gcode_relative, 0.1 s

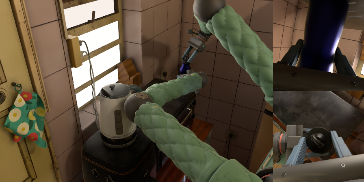R 730 -549 231, 32 53 -79, 86 -51 0, 52. L 737 -547 117, 73 -59 -34, 63 78 0, 64. Camera 109 688 800, 55 -67 -50, -79 -62 -3

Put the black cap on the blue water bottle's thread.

T1 G91 G1 X-0.7 Y0.7 Z-1.4 A-1.9 B0.8 C0.0 S42.6
T2 G91 G1 X-0.3 Y-0.5 Z0.0 A0.0 B0.0 C0.0 S54.6
